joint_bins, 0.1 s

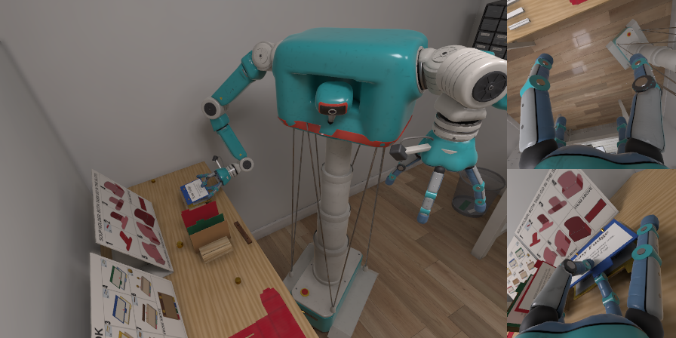R joints 21 53 -105 86 -45 -96 -26, 308 -482 70, 88 -44 -16, -14 8 -99, 0, tips 0 -4 122, 85 0 118, 0 5 122, -79 0 120. L joints 67 74 -43 110 -80 107 -38, 410 336 472, 0 0 -100, 0 -100 0, 126, tips 0 73 123, 73 0 123, 0 -73 123, -73 0 123. Torso joints 663. Base. Camera 901 337 851, -61 -53 -59, -59 80 -11

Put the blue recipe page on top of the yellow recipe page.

130 133 127 135 131 133 126 0 128 128 128 128 128 128 128 128 128 128 128 128 128 128 128 128 128 128 128 255 128 128 128 128 128 128 128 128 128 128 128 128 128 128 128 128
